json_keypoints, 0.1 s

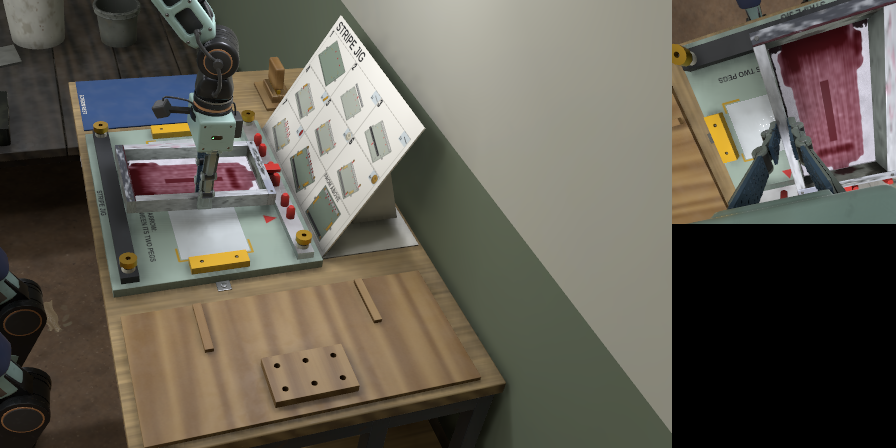R 473 -99 73, -7 0 -100, -1 100 1, 15. Base. Camera 251 -1200 943, 31 71 -63, 94 -31 12
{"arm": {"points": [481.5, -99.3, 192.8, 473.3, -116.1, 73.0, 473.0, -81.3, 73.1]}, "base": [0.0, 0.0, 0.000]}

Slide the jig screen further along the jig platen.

{"arm": {"points": [481.5, -100.0, 189.2, 473.3, -108.8, 69.4, 473.1, -88.6, 69.6]}, "base": [0.0, -0.2, 0.000]}
